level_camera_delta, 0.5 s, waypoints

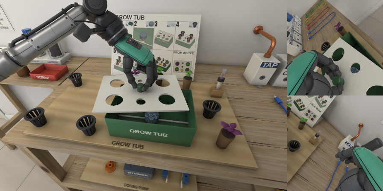R 358 99 191, 0 100 0, 10 0 100, 96, tips 15 -12 123, 21 106 124, 4 106 125, -13 107 122, -28 104 102. L -15 242 344, -1 100 1, -98 -1 19, 14, tips 15 -32 124, 24 -61 125, 6 -62 125, -10 -42 56, -22 -42 51. Base. Head 6 29. Camera 390, -1 63 77, 100 2 0

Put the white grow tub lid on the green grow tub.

R500500500 L534504480499518500487t501490498i499504499m500506498r500500501l500500500 B500500500 E495501
